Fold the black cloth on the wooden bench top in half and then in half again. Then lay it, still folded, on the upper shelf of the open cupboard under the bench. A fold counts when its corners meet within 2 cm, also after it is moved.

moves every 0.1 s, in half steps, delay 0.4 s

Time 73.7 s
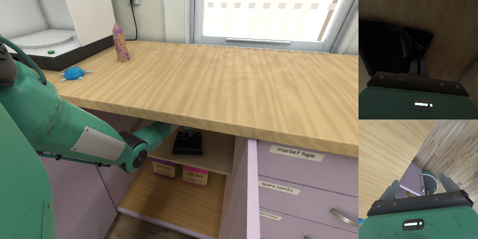C538 R592514298500600499547499412110e582480208 L511661426503599515519485597017e458597341

L499478493
L495464481502500499500
L493452468
L489454450504500499500e469528463
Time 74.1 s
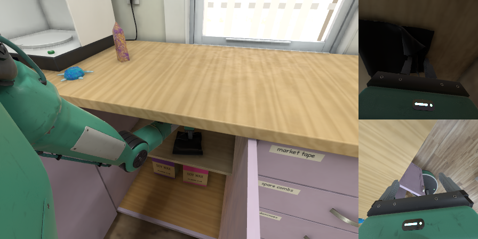C538 R592514298500600499547499412110e582480208 L511661426503599515519485597032e457597341

L487462441507500499500
L488478446
L492488463504500499500
L495496481
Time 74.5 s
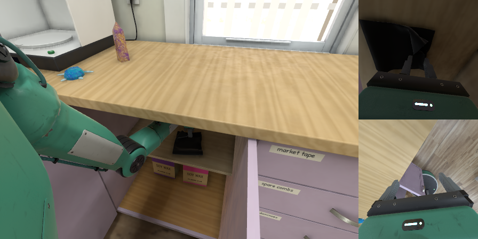C538 R592514298500600499547499412110e582480208 L510653421504599516519483597032e453601335

hold
hold
L497496487503500500503
L495494471507500499509
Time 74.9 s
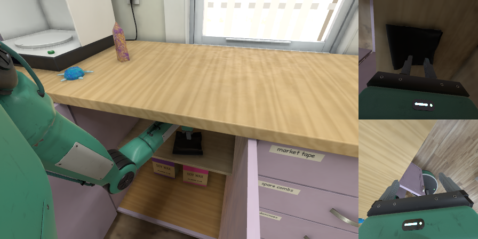C538 R592514298500600499547499412110e582480208 L508649412504598520519479596032e448605327

L490492452512500499500
L487490437515500496506
L484490427519500495500
L484488421522500496509
